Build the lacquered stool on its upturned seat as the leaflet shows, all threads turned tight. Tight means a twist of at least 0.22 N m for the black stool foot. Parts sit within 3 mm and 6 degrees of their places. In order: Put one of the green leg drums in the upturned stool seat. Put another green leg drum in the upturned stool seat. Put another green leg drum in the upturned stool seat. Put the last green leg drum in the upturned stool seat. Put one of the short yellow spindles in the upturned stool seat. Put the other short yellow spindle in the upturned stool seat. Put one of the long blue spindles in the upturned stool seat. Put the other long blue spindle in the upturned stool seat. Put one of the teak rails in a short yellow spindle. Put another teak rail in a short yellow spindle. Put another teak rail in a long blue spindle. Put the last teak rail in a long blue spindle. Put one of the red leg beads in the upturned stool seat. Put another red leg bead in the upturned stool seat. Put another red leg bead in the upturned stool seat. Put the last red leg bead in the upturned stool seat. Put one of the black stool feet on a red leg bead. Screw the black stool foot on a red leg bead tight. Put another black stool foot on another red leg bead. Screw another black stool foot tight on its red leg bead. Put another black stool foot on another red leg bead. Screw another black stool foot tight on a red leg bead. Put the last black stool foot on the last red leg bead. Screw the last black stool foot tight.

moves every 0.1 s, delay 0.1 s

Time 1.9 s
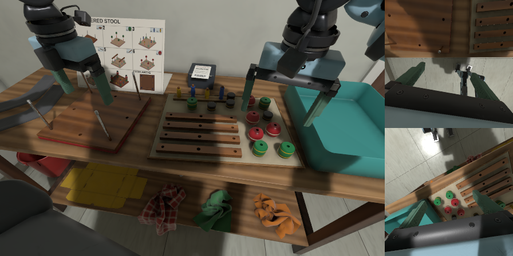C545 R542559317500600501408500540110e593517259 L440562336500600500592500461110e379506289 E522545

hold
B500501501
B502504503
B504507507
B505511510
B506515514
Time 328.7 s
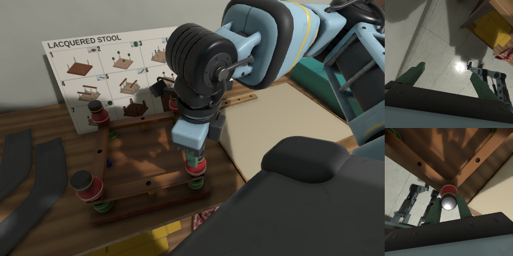C547 R502580303499600500556501583034e572527338 L365581179500600500579500562110e402558120 E461547

R499502501499555500500e499494498
R499502501500550500500
R499501501500543500500
R500501501500525500500
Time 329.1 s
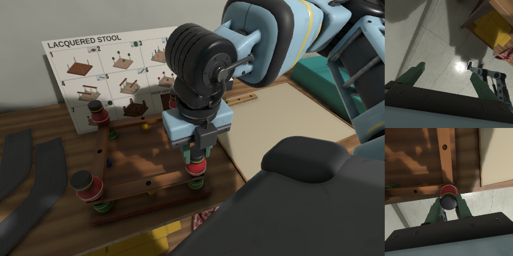C547 R502580303499600500598501521034e572526338 L365581179500600500579500562110e402558120 E461547

R500501501500509500500
hold
hold
R500501501500500500510
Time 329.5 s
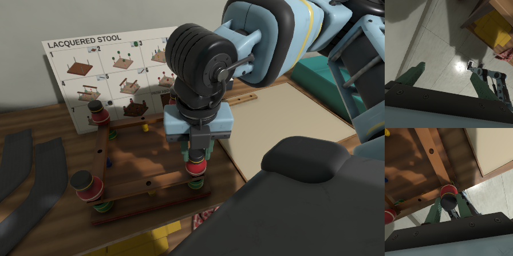C547 R502580303499600500600501507034e572526338 L365581179500600500579500562110e402558120 E461547

hold
hold
hold
R500500500500488500500
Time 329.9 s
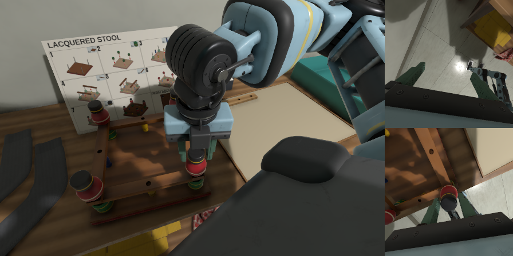C547 R502580303499600500600501507044e572526337 L365581179500600500579500562110e402558119 E461547

R500500500500466500500
R500500500500451500500e500504501
R499500500500446500500
R499500500501444500500e498503501
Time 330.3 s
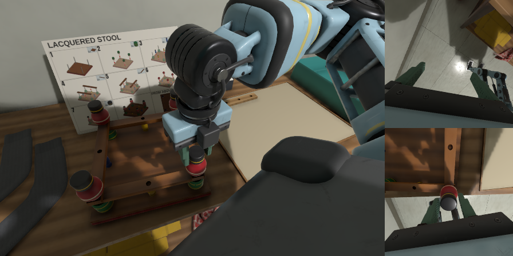C547 R502580303499600500577501564044e572527338 L365581179500600500579500562110e402558119 E461547

R500500500501444500500
R501500500500445500500
R500500500500444500500e500504501
R500500501500444500500
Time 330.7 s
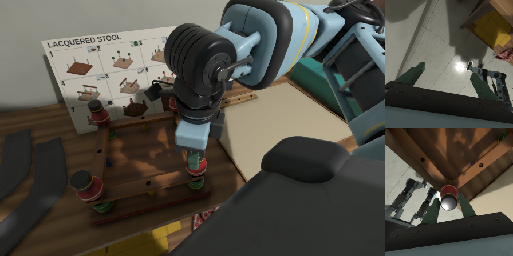C547 R502580303499600500503500600044e571530338 L365581179500600500579500562110e402558120 E461547

R500500500500444500500
R500501500500445500500e500506501
R500500500500445501500
R500500500500444500500e500504501
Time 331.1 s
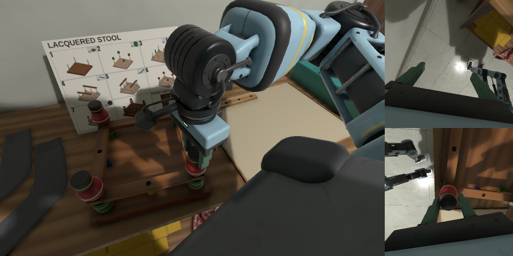C547 R502580303499600500428499570044e571532339 L365581179500600500579500562110e402558119 E461547

R500500500500444500500
R500500500500444500500e498503500
R500500500501445500500
R500500500501444500500
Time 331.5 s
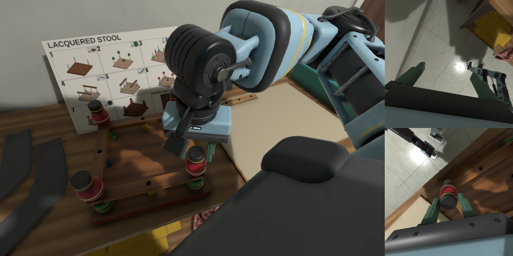C547 R502580303499600500400499494044e571534339 L365581179500600500579500562110e402558120 E461547

R500500500500444500500e501504501
R500500500500445500500
R500500500500444500500
R500501500500445500500e498504500
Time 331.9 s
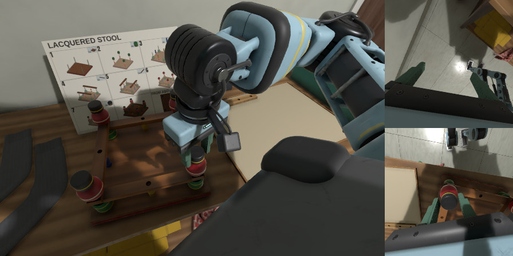C547 R502580303499600500430499428044e571535339 L365581179500600500579500562110e402558120 E461547

R500500500501446500500
R500500500501458500500
R500500500500479500500
hold
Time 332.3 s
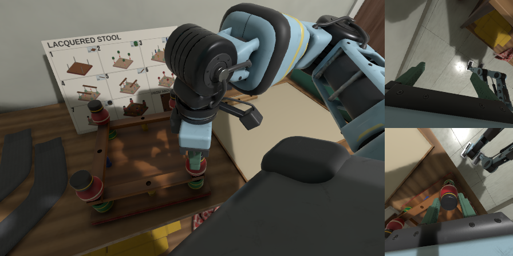C547 R502580303499600500492500400044e570537339 L365581179500600500579500562110e402558120 E461547

hold
R500500500500501500460
R500500500500501500460
R500500500500500500463
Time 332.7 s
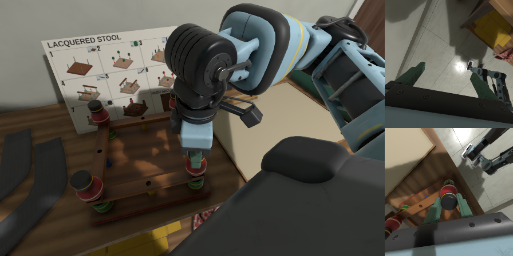C547 R502580303499600500492500400035e570537339 L365581179500600500579500562110e402558120 E461547

hold
R500500501500512500500
R500500501500534500500e500495499
R500500501500550500500
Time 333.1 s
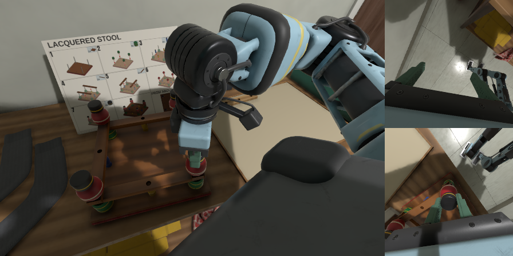C547 R502580303499600500479500402034e570537339 L365581179500600500579500562110e402558120 E461547

R500500501500556500500
R500500501500557500500e500494499
R500500501500556500500
R500500501499556500500
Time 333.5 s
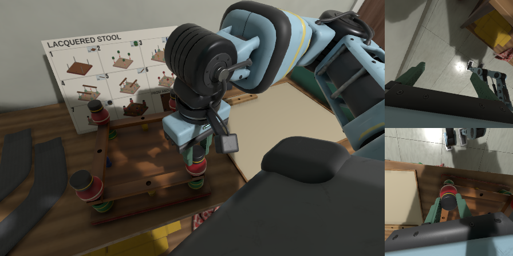C547 R502580303499600500410499457034e570535339 L365581179500600500579500562110e402558120 E461547

R500500501499557500500e502494499
R500500501500557500500
R500500501500556500500
R500500501500556500500e501495500
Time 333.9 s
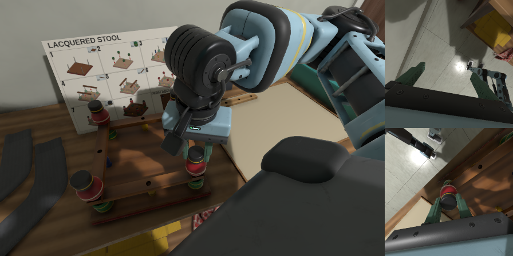C547 R502580303499600500404499529034e571533339 L365581179500600500579500562110e402558120 E461547

R500500500500556500500
R500500500500556500500e502493499
R500500500500556500500
R500500501500556500500
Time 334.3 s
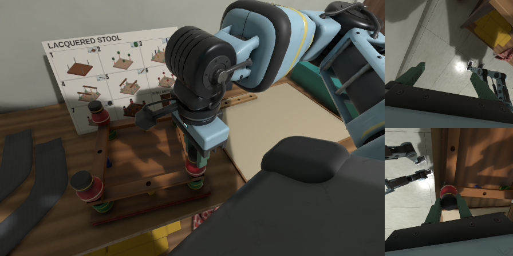C547 R502580303499600500467499595034e571531339 L365581179500600500579500562110e402558120 E461547

R500500501499555500500e501493498
R500500500499556500500
R500500500499556500500
R500499500499556500500e502494499
